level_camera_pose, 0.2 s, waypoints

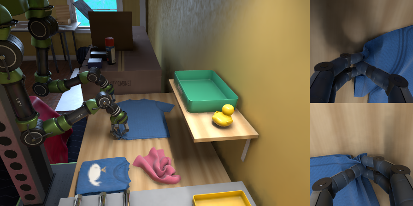R -175 756 906, -2 100 -1, -100 -2 -9, 0, tips 0 -3 140, 12 8 144, -12 7 144. L -294 748 1206, -2 100 0, 98 2 21, 0, tips 0 0 139, 12 -6 145, -12 -3 144. Base. Camera 776, 1 51 86, 100 -2 0
R456689477498600499400498491000t500500500i500500500m500500500 L427687551498600500598502521000t500500500i500500500m500500500 B500500500

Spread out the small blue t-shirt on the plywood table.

R457687477495600499401495491000t500519489i500482491m500482491 L430682552494600500598506521000t500484490i500519490m500516491
